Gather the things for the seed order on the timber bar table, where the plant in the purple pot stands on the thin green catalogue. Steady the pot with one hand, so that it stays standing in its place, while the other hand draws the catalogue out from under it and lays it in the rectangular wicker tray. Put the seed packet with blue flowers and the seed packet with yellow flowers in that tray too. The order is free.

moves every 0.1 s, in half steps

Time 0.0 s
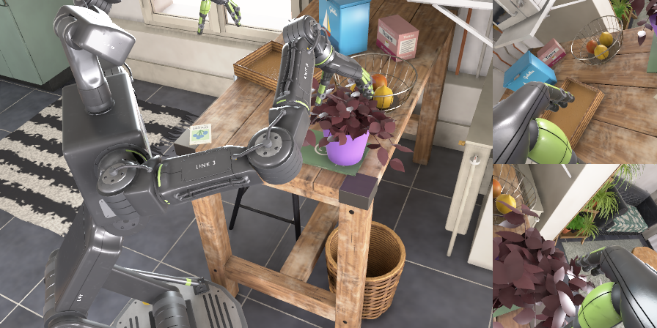C541 R543669501500600500596500527096t515488623i521606624m504606625r487607622l472604602e498648426 L464657590500600499404499472096t515512623i521394624m504394625r487393622l472396602e372634605

R499498498 L499498498t500499500i500501500m500501500r500501500l500501500
L495518495500508500500t500496501i500505501m500505500r500505500l500503502
L492548492500520500500i500506501
R499498498 L488572489500528500500t500494501i500505501m500505500r500505500
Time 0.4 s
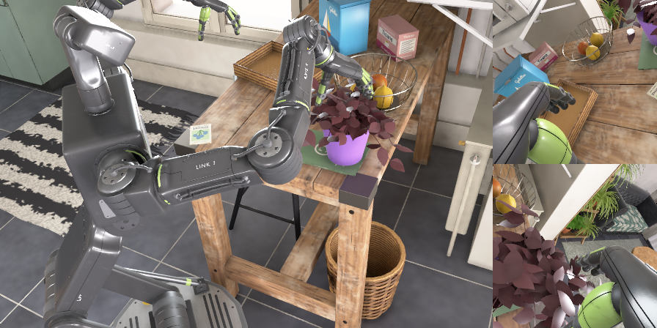C541 R543669501500600500596500527096t515488623i521606624m504606625r487607622l472604602e498648426 L463665589500600499402499482094t515509624i521400625m504398625r488398622l472398604e371639607

L486584489500532500500t500496501i500502500m500500501r500504500l500503502
L486588489500534500500t500491502i500504501m500501500
L487588487502536500500t500499500i500501500
L485588486502536500500t500494501i500503501m500503500e520644503
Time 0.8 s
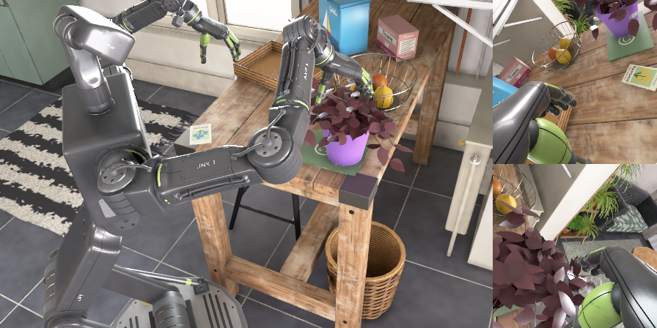C541 R543669501500600499596500527096t515488623i521606624m504606625r487607622l472604602e498648426 L461684587500600500400500509086t515502625i521403626m504400625r488401622l472401605e373666612

L485590486500534500500t500489501i500505501m500504500e515640487
L485580486500534500500t500485501i500507501m500505500
L485566486502536500500t500505499i500497499m500499500
L487546487502536500500t500511498m500499500
